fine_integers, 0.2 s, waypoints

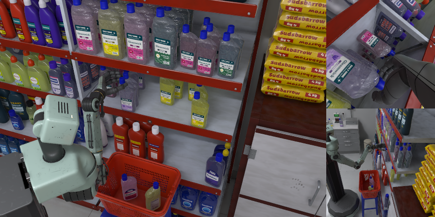R 498 587 1266, 100 7 -3, -7 100 0, 52, tips 19 20 148, 28 92 150, 5 91 150, -16 92 146. Base. Camera -6 -753 2247, 38 67 -64, 87 -50 0
49819,58679,126564,-558,16020,559,5223,1943,2027,14839,2768,9177,15019,474,9145,15041,-1602,9244,14553,0,0,0

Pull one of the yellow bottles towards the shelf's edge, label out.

49364,58531,126695,-663,16017,661,5197,1961,1983,14848,2763,9252,15015,479,9153,15037,-1597,9266,14550,18,0,-4
